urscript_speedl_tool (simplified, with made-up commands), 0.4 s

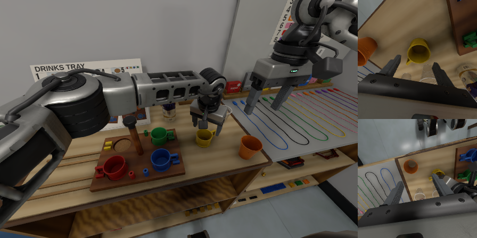R 226 203 279, 0 100 0, -98 0 -22, 75. L 107 354 350, 11 98 17, -85 0 53, 82. Base. Head -13 41. Camera 445, 0 66 75, 100 0 0

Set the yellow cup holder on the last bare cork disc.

right: speedl(in_tool([0.000, 0.000, 0.000, 0.00, 0.00, 0.00]), a=5)
right: rq_move(82)
left: speedl(in_tool([0.006, -0.001, 0.020, 0.00, 0.00, 0.00]), a=5)
left: rq_move(65)
set_base([0.000, 0.000, 0.000])
set_head([0.00, 0.00])
